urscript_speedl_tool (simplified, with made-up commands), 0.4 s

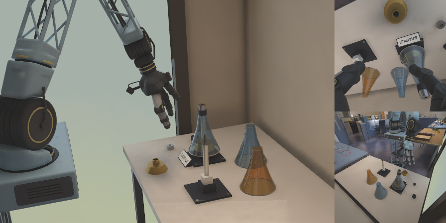R -44 678 1718, 32 95 -4, 12 0 99, 87, tips 0 -63 176, 30 125 157, 0 48 178, -30 125 157. Base. Camera 902, -2 36 93, 100 7 0

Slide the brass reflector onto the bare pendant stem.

speedl(in_tool([0.157, 0.022, 0.121, 0.14, -0.30, 0.33]), a=5)
rq_move(152)
set_thumb([0.000, 0.024, 0.000])
set_index([0.000, 0.000, 0.000])
set_middle([0.000, -0.018, 0.000])
set_ring([0.000, 0.000, 0.000])
set_base([0.000, 0.000, 0.000])
